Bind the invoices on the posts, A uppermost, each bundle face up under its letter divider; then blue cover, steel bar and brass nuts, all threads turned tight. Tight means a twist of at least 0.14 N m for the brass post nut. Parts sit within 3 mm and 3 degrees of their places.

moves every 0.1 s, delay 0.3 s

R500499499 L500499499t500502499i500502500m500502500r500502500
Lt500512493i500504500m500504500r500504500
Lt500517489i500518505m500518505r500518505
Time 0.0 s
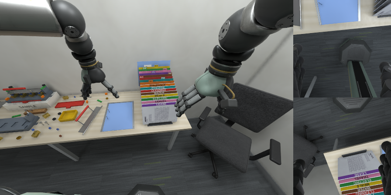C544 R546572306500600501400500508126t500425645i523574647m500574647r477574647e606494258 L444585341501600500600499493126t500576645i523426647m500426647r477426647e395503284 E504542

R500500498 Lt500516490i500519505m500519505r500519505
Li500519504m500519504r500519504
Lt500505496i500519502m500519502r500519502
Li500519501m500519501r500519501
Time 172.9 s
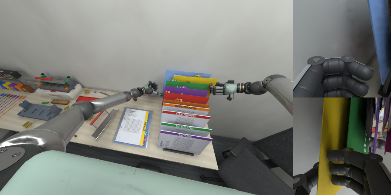C551 R611627374424545547446497416000t500477644i523488627m500488627r477488628e626573273 L522653405582519553549525416054t500593634i523522598m500522598r477522598e419608311 E510550

R501446510501501502500 L465499462498506504500e460485486
R501446510 L465499460498506504500e460482484
R499447509501501502500 L466498461498505504500e464482483
R497450507500501502500 L466500461498505504500
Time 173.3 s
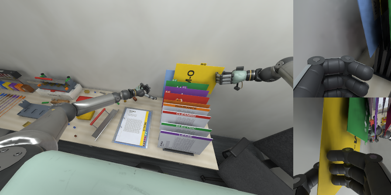C551 R612605379423543546447496415000t500477644i523488627m500488627r477488628e625561277 L506653394584525548543525413054t500594633i523522598m500522598r477522598e402604306 E510550

R489461501499502503500 L466498462498506504500
R480475494498504505500 L468499463498506504500
R476489488498504505500 L475499470498504504500
R478497486498504504500e525532472 L482499477499503503500
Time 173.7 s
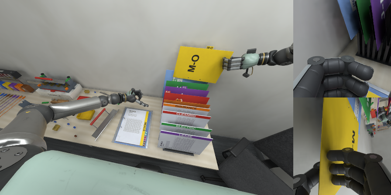C551 R612583383422541547446494416000t500477645i523488628m500488628r477488628e621548281 L491653377585532541534525410055t500594633i523522598m500522598r477522598e385595298 E510550

R480500486498504504500e520531471 L485499481499503502500
R479500486498503505500e514526476 L485499482499503501500
R471501484498504506500 L480499478499504502500
R461503479496506506500 L473499471498504503500
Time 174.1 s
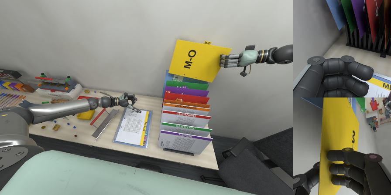C551 R602579379423539551441488420000t500477645i523488628m500488628r477488628e630556272 L481653365586537536528525407055t500594633i523522598m500522598r477522598e374588290 E510550

R456503473495508507500 L469498464498505504500
R453503470495508509500 L467499461498505504500
R451504470495508509500 L466499461498505504500
R451505472495508509500 L467499462498506505500
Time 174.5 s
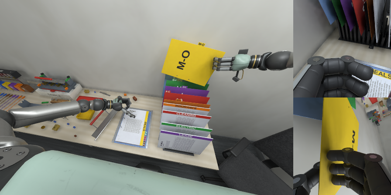C551 R589580372424536555436479426000t500477645i523488628m500488628r477488628e636568258 L471653354586542530522523405055t500594633i523522598m500522598r477522598e368582283 E510550

R452507474495508509500 L466501466497506505500
R454512476495507509500 L465505473497506505500
R456518478495508509500 L463509484497507505500
R458526480494509509500 L460515497497508506500
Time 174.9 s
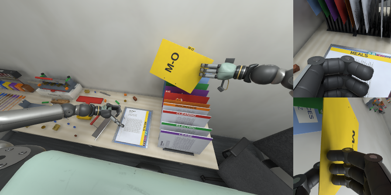C551 R568582360428531562430465437000t500477645i523488628m500488628r477488628e640577245 L456653338585549522512522403055t500594633i523522598m500522598r477522598e360571273 E510550

R459530482494509509500 L459518506497508507500
R460533483495508509500 L461519510497508507500
R461533484495508509500 L467516510497507506500
R461534483494509509500 L476511507498505504500e506506515
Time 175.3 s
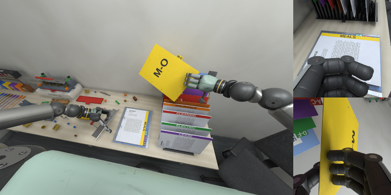C551 R549592352433528569428451451000t500477645i523488628m500488628r477488628e639584240 L439658333582557511500518402055t500594633i523522598m500522598r477522598e358566268 E510550

R460533483494509509500 L487506503499503502500
R460533482494509509500 L495502500
R462533483495510509500 L500500498500500501500
R461533483495510509500e459549490 L501499499
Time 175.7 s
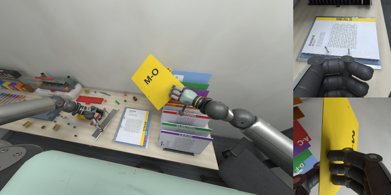C551 R532607345439525575430437465000t500477645i523488628m500488628r477488628e633598240 L426665336578562502491515402055t500594633i523522598m500522598r477522598e361569273 E510550

R461533483494509509500e453547486
R461533484494509509500e446546481
R463533484495510509500e443540476
R465533481494510509500
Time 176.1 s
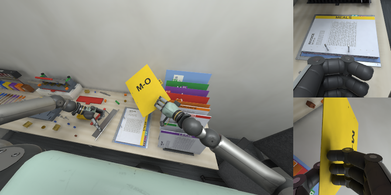C551 R514622339447525581436426481000t500477645i523488628m500488628r477488628e618619237 L426665337578563501490514402055t500594633i523522598m500522598r477522598e361569274 E510550

R472532479494511510500
R479533477493512511500
R483534475492512512500
R486533474492513512500
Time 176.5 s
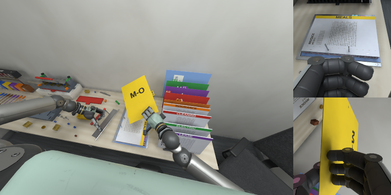C551 R498637332455526586446416498000t500477645i523488628m500488628r477488628e595637227 L426666337578563501490514402055t500594633i523522598m500522598r477522598e362570274 E510550

R487533474493513512500
R486534474492513512500
R487532475492512511500
R487532475493512511500
